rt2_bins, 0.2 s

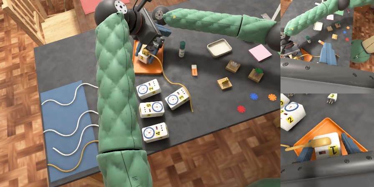R 1055 -109 38, -3 75 -66, 100 3 -1, 73. L 878 -40 382, -35 -66 -66, -86 50 -5, 0. Camera 589 375 928, 35 -31 -88, -78 -62 -9

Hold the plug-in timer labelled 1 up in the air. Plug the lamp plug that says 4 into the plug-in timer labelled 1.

0 128 128 128 128 128 128 86 128 128 128 128 128 128 255
